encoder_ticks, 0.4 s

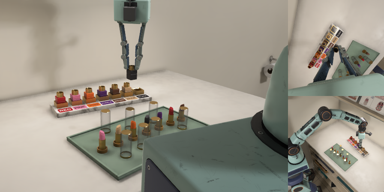R joints -4 51 -17 70 14 57 20, 662 -78 141, 6 -4 -100, -56 -83 0, 20. Torso joints 404. Camera -92 263 328, 84 -43 -34, -44 -90 4
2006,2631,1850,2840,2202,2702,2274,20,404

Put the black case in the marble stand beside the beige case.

2080,2793,1852,2586,2218,2778,2298,17,404
